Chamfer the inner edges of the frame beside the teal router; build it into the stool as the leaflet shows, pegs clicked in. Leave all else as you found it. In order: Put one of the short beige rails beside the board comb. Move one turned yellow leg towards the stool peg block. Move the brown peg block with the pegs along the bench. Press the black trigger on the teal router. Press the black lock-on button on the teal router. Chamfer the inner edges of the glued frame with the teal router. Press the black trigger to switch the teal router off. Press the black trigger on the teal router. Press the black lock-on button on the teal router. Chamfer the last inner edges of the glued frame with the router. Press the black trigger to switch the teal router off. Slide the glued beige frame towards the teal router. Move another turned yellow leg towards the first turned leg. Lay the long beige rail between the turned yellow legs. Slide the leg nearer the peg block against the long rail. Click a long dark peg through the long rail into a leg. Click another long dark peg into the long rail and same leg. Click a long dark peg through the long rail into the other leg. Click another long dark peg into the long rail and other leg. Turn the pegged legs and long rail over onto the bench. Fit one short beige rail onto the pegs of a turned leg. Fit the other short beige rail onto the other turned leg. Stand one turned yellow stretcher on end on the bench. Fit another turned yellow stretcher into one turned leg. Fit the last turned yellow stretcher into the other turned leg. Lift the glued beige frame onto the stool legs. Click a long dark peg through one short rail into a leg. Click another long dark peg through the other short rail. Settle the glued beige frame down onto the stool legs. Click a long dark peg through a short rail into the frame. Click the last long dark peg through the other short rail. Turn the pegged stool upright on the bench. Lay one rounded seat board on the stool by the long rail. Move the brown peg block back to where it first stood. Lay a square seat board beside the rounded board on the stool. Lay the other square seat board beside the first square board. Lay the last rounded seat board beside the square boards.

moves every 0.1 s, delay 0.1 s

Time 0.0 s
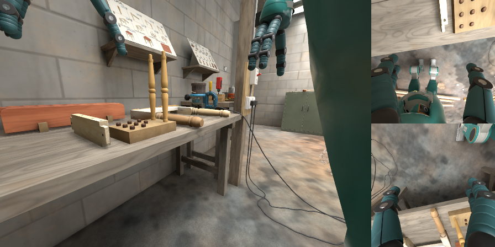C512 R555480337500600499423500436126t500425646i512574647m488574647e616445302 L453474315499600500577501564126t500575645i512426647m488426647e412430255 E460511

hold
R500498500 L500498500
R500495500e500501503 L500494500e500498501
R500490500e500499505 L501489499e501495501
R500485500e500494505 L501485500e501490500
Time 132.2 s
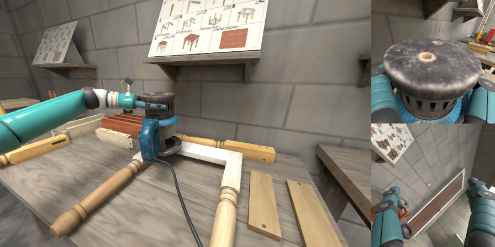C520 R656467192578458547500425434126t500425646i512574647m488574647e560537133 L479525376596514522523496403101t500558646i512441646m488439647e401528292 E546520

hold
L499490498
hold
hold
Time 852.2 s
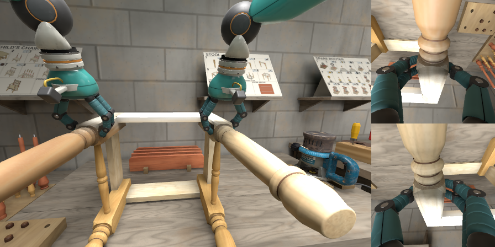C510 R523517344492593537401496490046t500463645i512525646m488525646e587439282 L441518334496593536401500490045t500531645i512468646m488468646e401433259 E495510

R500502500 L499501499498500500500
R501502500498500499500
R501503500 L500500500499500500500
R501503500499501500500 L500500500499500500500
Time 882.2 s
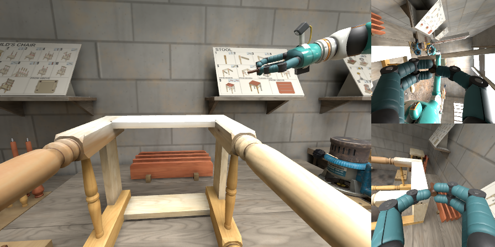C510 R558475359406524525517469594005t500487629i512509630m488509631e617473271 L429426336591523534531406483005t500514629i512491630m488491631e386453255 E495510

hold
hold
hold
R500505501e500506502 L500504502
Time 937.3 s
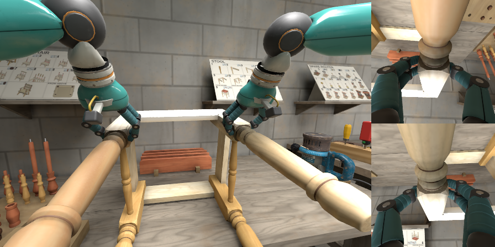C509 R542516349490582557401498484046t500468645i512531646m488531647e616473285 L458518336492582557401502483045t500532645i512470646m488470646e405491259 E485508

R499497499500500499500
L500499500500501500500
R499498499500501500500 L500498500
L500498500
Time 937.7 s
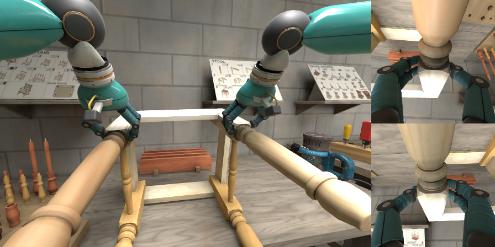C509 R541515349490582556401499485046t500468645i512531646m488531647e615472285 L458518336492582557401502484045t500532645i512470646m488470646e405491259 E485508

L500498500
L500499500
L500499500
L500499500500500499500
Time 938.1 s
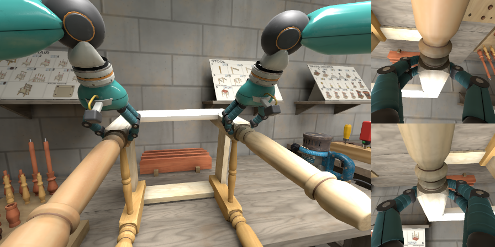C509 R541515349491582556401499485046t500468645i512531646m488531647e615473286 L458518336492582557401502484045t500532645i512470646m488470646e405491259 E485508

L500500499
R500498499500500499500
L500500499
L500500499
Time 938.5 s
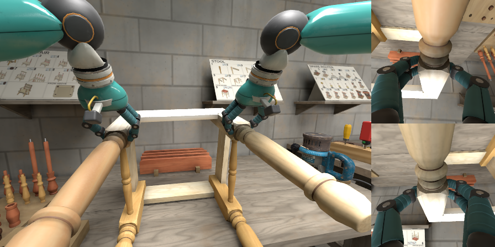C509 R541515349491582556401500485046t500468645i512531646m488531647e614473286 L458519336493582556401503484045t500532645i512470646m488470646e405491259 E485508

R500499499
L500500499500500499500
R500498499501500499500 L500500499
hold
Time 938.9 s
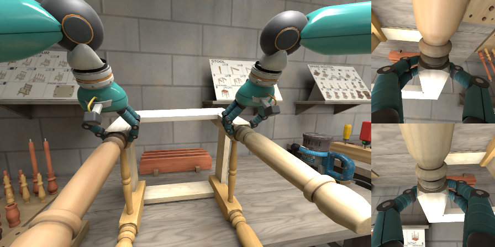C509 R541516349491582556401500485046t500468645i512531646m488531647e614473286 L458519336494582556401503484045t500532645i512470646m488470646e405491259 E485508

hold
L501499499
hold
hold
hold
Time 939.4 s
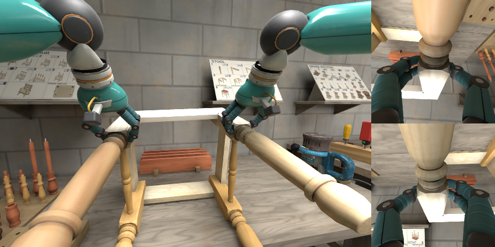C509 R541515349492582556401500485046t500468645i512531646m488531647e614473286 L458519336494582556401503484045t500532645i512470646m488470646e405491259 E485508

R501498500 L501499500
R502498500 L503499501
R504498500 L504499501
R504498499 L505499501
R505498499499501499500 L505499501
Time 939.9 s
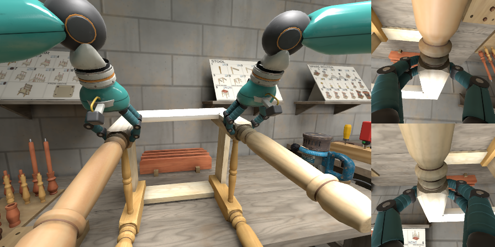C509 R543515349492582556401500485046t500468645i512531646m488531647e615472285 L459519336494582556401503484045t500532645i512470646m488470646e406491260 E485508

R505498500 L505500501
R504498501 L504500500
R503498500 L503500500
L502500500499501500500
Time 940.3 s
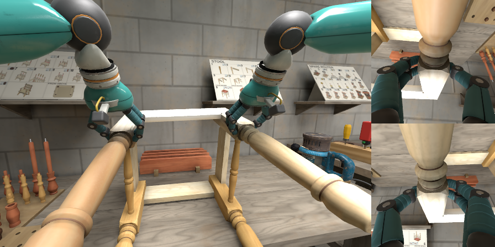C509 R544515350492583556401500485046t500468645i512531646m488531647e616472285 L461519337494582556401503484045t500532645i512470646m488470646e407491260 E485508

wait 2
L501500500
R501499500
L501500501
R501499500499500499500 L502500501
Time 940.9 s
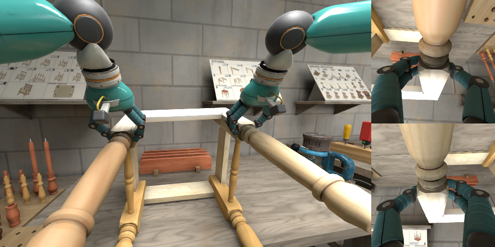C509 R545515350492583556401500485046t500468645i512531646m488531647e616472284 L461519337494583556401503485045t500532645i512470646m488470646e408491261 E485508

L501500501499500500500
R500499501 L501500501
R501500501499501500500
L501500500500500500500
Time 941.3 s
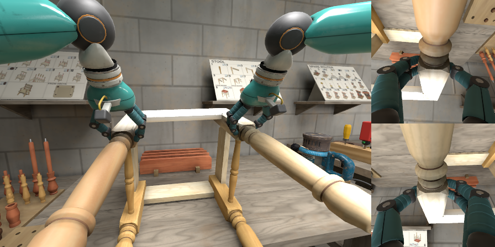C509 R545516350492583555401500485046t500468645i512531646m488531647e616472285 L461519337494584555401503484045t500532645i512470646m488470646e408491261 E485508

R500500500500500500500 L501499500499500500500
R500500500500500500500
R500500500 L500499501500500501500
R500500500500500500500
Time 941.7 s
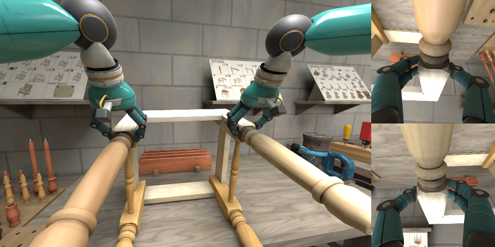C509 R545517350491584554401499485046t500468645i512531646m488531647e616472284 L462519337493584554401502484045t500532645i512470646m488470646e409490262 E485508

R500500501 L501499500
R500498502
R500498502500499499500 L501499500500499499500
R500498502 L501499500
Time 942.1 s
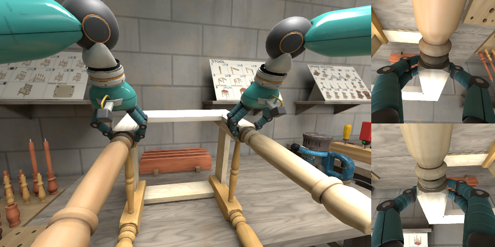C509 R545517351491584554401498485046t500468645i512531646m488531647e616472284 L462519337492584554401501484045t500532645i512470646m488470646e409490262 E485508

R501498501
R501499501499500499500 L501499500500500500500
L501499500499500500500
R500499500499500500500
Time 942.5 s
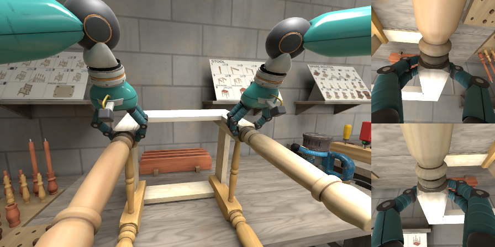C509 R546517352490584553401499484046t500468645i512531646m488531647e616472284 L462519337492584554402502483045t500532645i512470646m488470646e410490262 E485508

R500500500499500500500 L500499500499500500500
L500498500499500500500
R500500500498501499500 L500498500498500500500
R500501499
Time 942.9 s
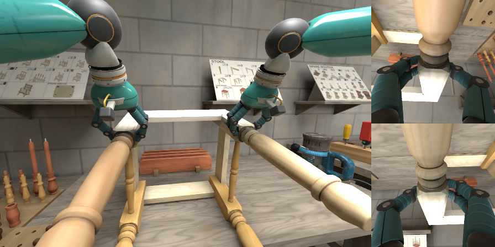C509 R546517352489585552401498483046t500468645i512531646m488531647e616472284 L462519337492585552402501482045t500532645i512470646m488470646e410490263 E485508

R500501499499500500500
R500501499499500500500 L500498500499500500500
hold
hold
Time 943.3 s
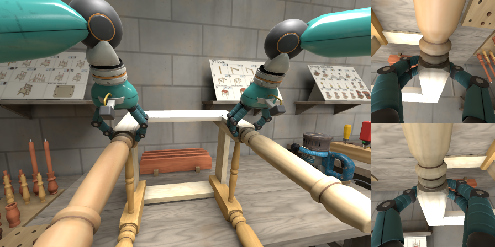C509 R546518352489586550401497484046t500468645i512531646m488531646e616473285 L462519337491586550402501482045t500532645i512470646m488470646e411489263 E485508

R500498500
L501500500500500500500
hold
hold
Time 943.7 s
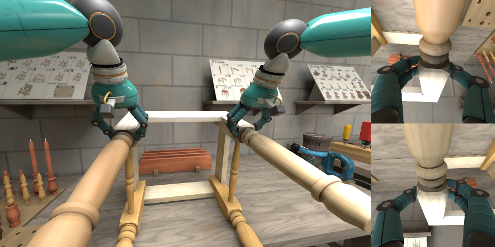C509 R546518352489586550401497484046t500468645i512531646m488531646e616473285 L462518337491586550402500482045t500532645i512470646m488470646e411489263 E485508

hold
R499498501499500499500 L499500500499500499500
R498498501498500499500 L498500501498501499500
R497498501497501499500 L497499502497501499500
R496497501496501498500 L497499502496500499500
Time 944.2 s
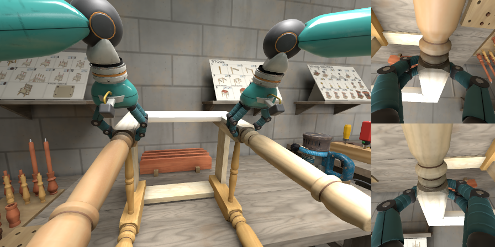C509 R545518352489587549401497484046t500468645i512531646m488531646e615473285 L462518337492587549401500483045t500532645i512470646m488470646e411489263 E485508

R496497501496501498500 L497499503495500499500
R496497501496501498500 L497499503495501499500
R496497501496501499500 L497499502496501499500
R496497501496500499500 L497499502496500499500
